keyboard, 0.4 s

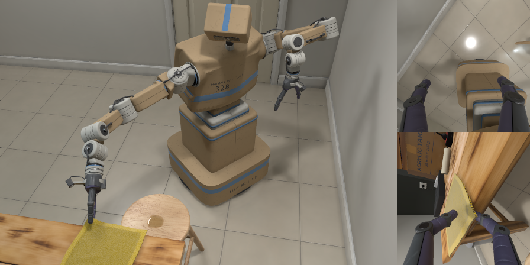R -380 942 642, 5 40 -92, -23 90 38, 25, tips 0 -20 146, 0 21 147. L 386 1039 1350, -1 100 1, -83 0 -56, 126, tips 0 75 146, 0 -74 147. Camera 1701, -3 67 74, 100 4 0

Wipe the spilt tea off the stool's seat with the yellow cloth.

R> a1 f6 w2 x14 thumb 0 6 0 index 0 -5 0
